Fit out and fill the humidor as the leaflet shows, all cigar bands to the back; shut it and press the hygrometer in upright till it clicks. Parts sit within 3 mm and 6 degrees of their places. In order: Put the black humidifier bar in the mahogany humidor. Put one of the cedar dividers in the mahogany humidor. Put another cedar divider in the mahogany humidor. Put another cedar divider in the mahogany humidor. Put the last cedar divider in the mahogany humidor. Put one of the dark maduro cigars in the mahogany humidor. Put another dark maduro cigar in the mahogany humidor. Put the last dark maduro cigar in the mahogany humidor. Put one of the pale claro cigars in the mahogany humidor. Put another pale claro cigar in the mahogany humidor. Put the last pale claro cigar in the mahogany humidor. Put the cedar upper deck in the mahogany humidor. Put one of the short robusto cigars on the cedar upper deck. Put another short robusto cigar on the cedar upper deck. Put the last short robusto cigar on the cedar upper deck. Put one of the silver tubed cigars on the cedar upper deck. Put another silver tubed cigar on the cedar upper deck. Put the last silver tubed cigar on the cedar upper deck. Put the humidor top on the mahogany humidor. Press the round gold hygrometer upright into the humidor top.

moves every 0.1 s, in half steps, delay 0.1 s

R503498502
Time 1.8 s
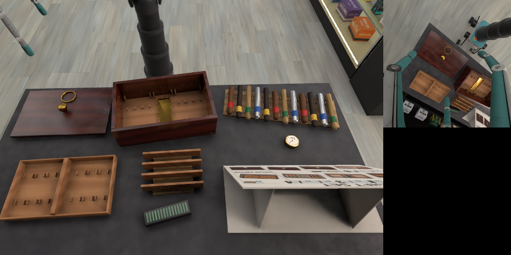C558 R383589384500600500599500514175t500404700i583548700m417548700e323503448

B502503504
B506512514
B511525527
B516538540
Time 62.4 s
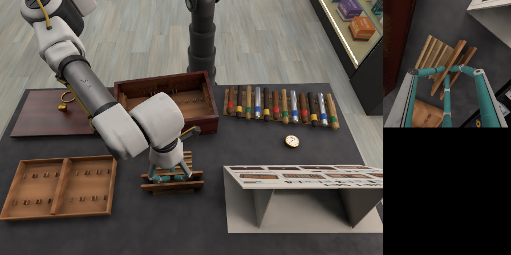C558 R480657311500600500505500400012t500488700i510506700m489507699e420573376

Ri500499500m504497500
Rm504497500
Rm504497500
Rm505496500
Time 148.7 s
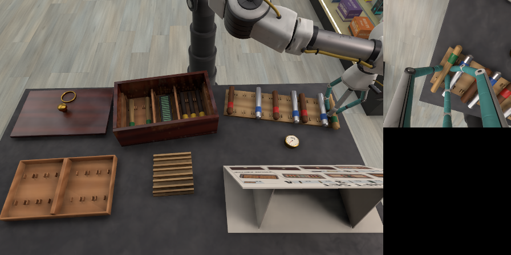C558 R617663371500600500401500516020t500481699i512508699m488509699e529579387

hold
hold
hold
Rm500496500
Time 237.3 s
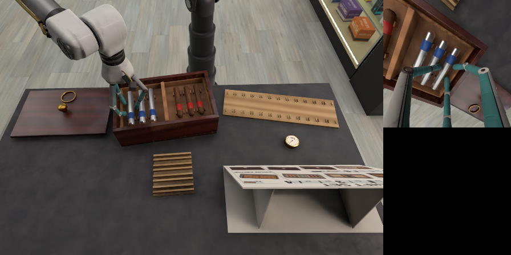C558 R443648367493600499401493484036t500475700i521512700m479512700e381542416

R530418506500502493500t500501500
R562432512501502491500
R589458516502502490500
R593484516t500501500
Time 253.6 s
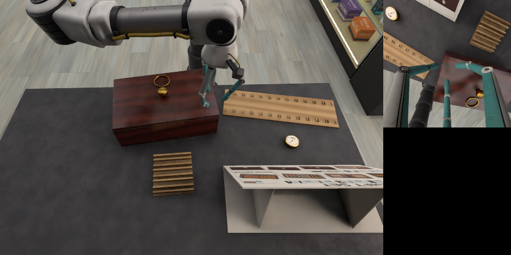C558 R514629360497600502401497511051t500468700i528516699m472516700e427569371

R633516466497520498500
R631516467497520498500t500499500i501500500m499501500
R631516467497518498500
R631516467497518498500
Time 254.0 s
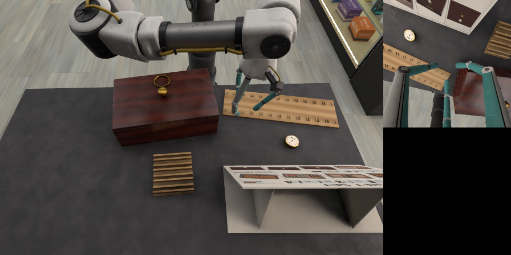C558 R536633353498600501403497522053t500467700i528516699m471516700e448573365

R632518465497518498500
R632518465497520498500t500499500i501501500
R631522467497520498500
R624532469497522498500
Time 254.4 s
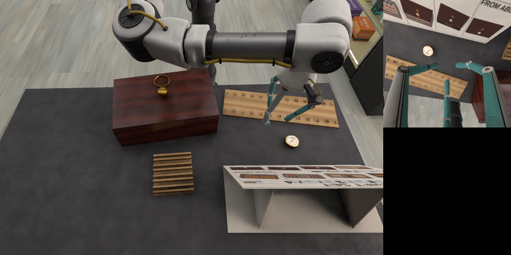C558 R558636347498600501405498533054t500466700i529517699m471517700e470575363

R600556475497520498500
R574578481497516498500
R541584490497512498500
R518570495497508498500
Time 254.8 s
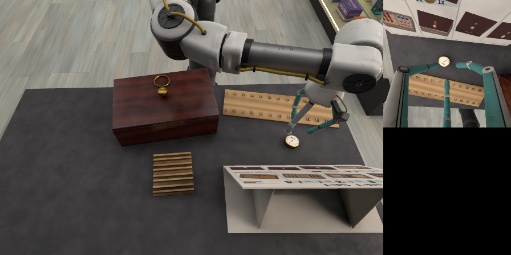C558 R575646342498600501410498543055t500466700i529517699m471517700e489576366

R504542501
hold
hold
hold
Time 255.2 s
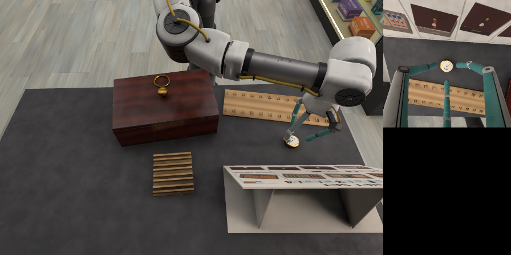C558 R576653342499600500411499545055t500466700i529517699m471517700e491580367

hold
R500504503
R500512503501502498500
R500526503
R500536503
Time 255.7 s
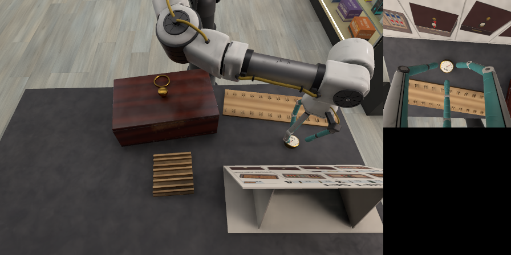C558 R576655342500600500411500546055t500466700i529517699m471517700e490581367

R500540503
R500538503
R500528503
R500518503
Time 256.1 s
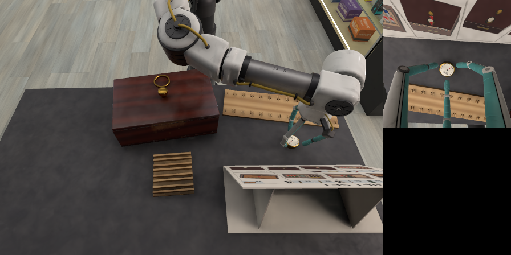C558 R576661342500600500411500546055t500466700i529517699m471517700e491583368

R500508503
hold
hold
Rt500503500i498498500m503499500
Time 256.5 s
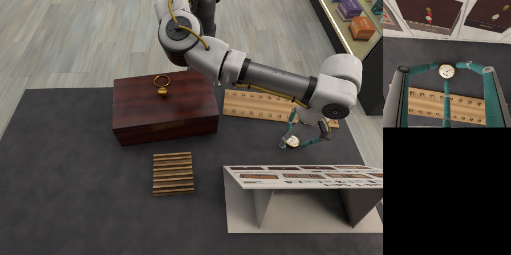C558 R576663342500600500411500546055t500466700i529517699m471517700e491585369

Rt500505500i496497500m505498500
Rt500505500m505497500
Rt500505500i496498500m504497500
Rt500505500i496498500m504497500
Rt500505500i496498500m504497500
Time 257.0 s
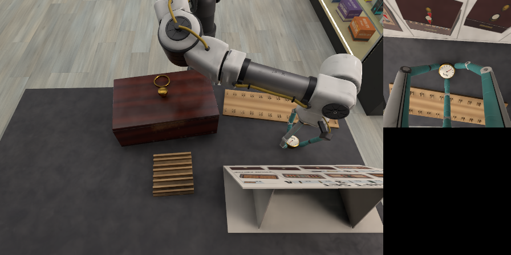C558 R576663342500600500411500546044t500471700i525514699m476514700e491585369

Rt500501500i499500500m501500500
Rt500506498i492496498m508495497
Rt500513496i484491495m516491494
Rt500518494i478487492m522487492
Rt500516495
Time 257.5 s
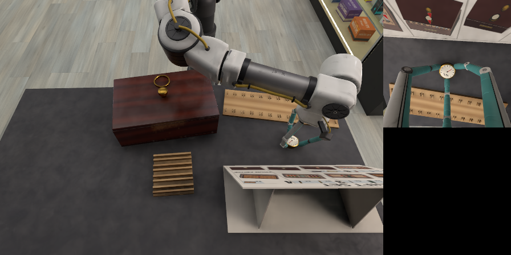C558 R576663342500600500411500546039t500474699i523514699m478513699e491585369

hold
hold
R500478503
R499454504
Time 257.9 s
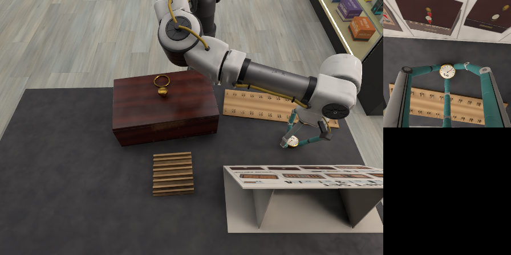C558 R576663342500600500411500546038t500476698i523513699m478513699e491585369

R494420505500496500500
R482400512500490500500
R450400523500486500500
R418416538500482500500
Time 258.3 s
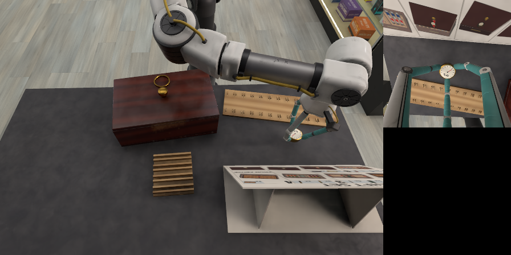C558 R574651342500600500410500543038t500476698i523513699m478513699e489580367

R389440547500482500500
R377454554502482501500
R373464556502484501500
R375466557503484502500
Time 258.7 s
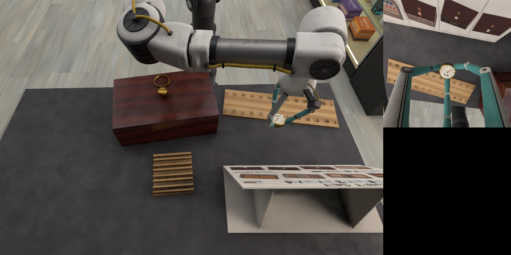C558 R557641350501600499406501534038t500476698i523513699m478513699e471577364

R375468557502484501500
R375468557502484501500
R375468557502484501500
R375466557502484504500
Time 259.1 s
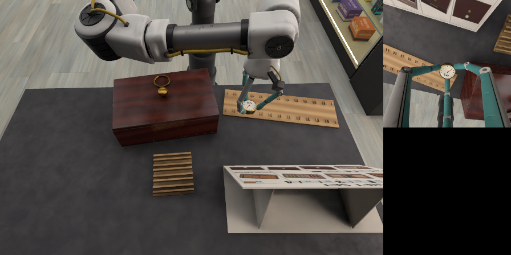C558 R536636358501600499403501525038t500476698i523513699m478513699e450575365

R375466557502484504500
R375466557500484503500
R375466557502484501500
R375466557502484501500i478488493
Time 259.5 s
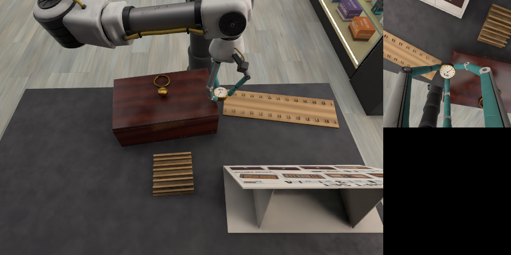C558 R512630369501600499401501514038t500476698i523513699m478513699e424569373

R376466555502486501500
R376466555502486501500
R375466557502484501500
R375468557502484501500
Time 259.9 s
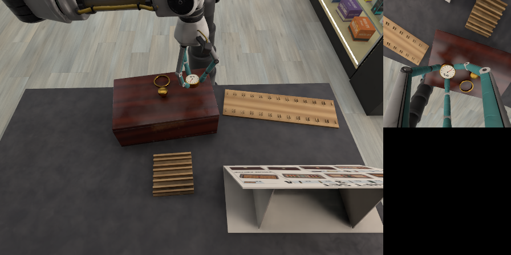C558 R493625376501600500400501507038t500476698i523514699m478513699e408562382

R378476556502484501500
R387490553502484501500
R419512539502486501500
R458530522
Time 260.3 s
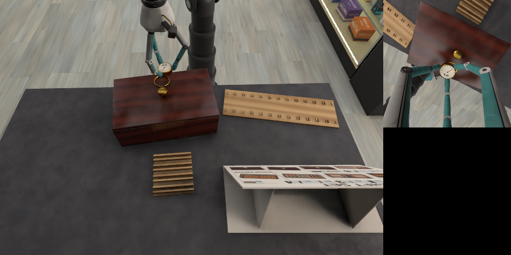C558 R473622385500600500400500497038t500476698i523514699m478513699e389549403

R487530508
R502518501502498501500t500514496i478488492m522488492
R502504501
hold
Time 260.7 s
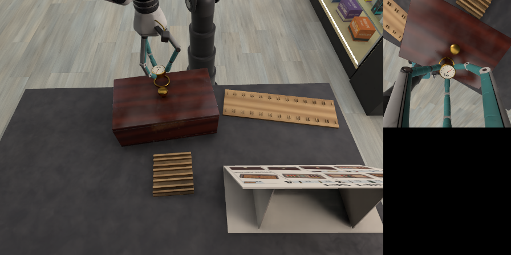C558 R470627387500600501400500495038t500476698i523514699m478513699e385545409

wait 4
R503498502
hold
hold
hold
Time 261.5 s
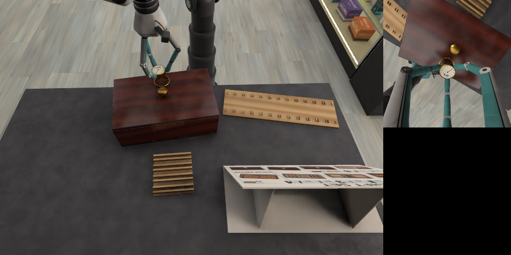C558 R470627386500600501400500494038t500476698i523514699m478513699e385545409

R503504502
R505512503497500500500
R508526503
R508534503
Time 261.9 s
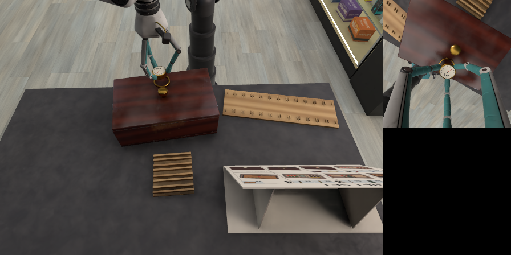C558 R470629386500600500400500494038t500476698i523514699m478513699e385545408

R507536505
R505534503
R502526504
R502520504
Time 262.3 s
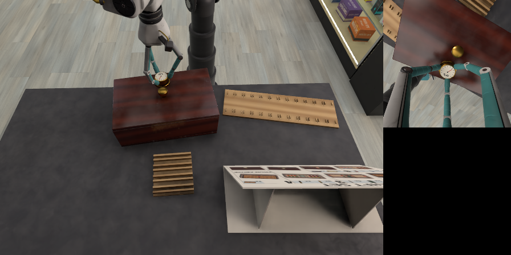C558 R471634386500600500400500494038t500476698i523514699m478513699e386547407

R500514503
R502510501t500513497m522489492
hold
hold
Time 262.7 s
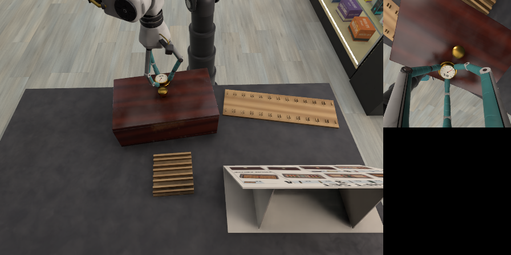C558 R471636386500600500400500494038t500476698i522514699m478513698e386547406

R503502502
R503500502
R503498502
R503496502
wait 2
R503496502t500511498i481489494m520491495
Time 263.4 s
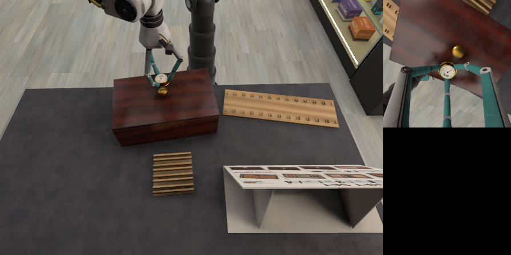C558 R471636386500600500400500494038t500476698i522514699m478513698e386547406

Rt500507499i486492496m515494497
R503494502t500505500i489494497m512495498
R503492502t500503500i491495498m510496498
R503488502t500502499i493495498m509497498
R503484502t500501499i495496498m508498498
R503480502i495496498m506498498
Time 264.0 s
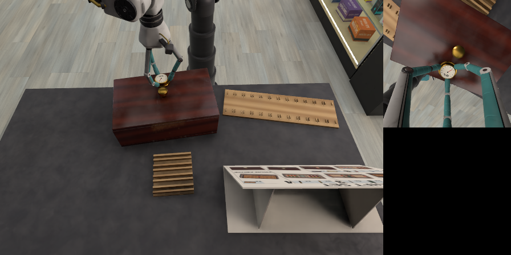C558 R471636386500600500400500494040t500475700i523515699m477514699e386547406

R502478504t500501500i496496499m505497499
R502482504i496497499
R500488503t500501500m500498500
Rt500502500m500498501
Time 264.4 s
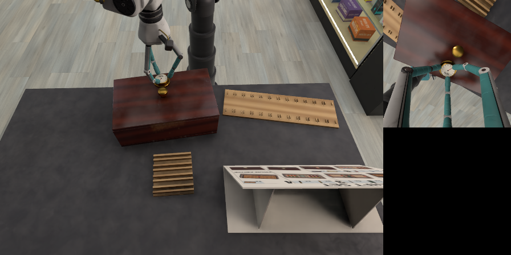C558 R471632386500600500400500494032t500476699i520511698m482512698e386546407

R500496503t500504500i498499501m502498501
hold
Rt500504500i498499501m504498500
Rt500504500i497498500m504498500
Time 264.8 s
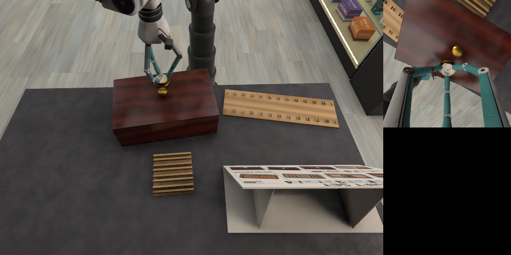C558 R471632386500600500400500494028t500480699i518511699m483510699e386546407

Ri496498500m504498500
Rt500504500m504498500
Rt500504500i494497500m504497500
R500494503i497498500m504497500
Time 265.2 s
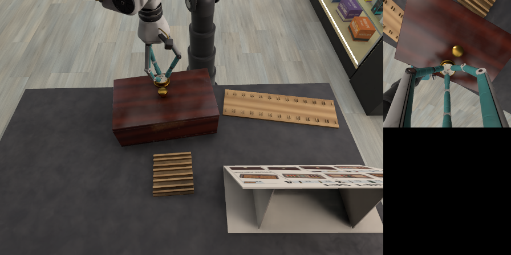C558 R471632386500600500400500494019t500484699i515508699m488507699e386546407

R500492503t500499500i500500501m497501500
R500486503i502501500
R502484504t500496500i504502500m494503500
R503480502t500492500i507504500m492505500
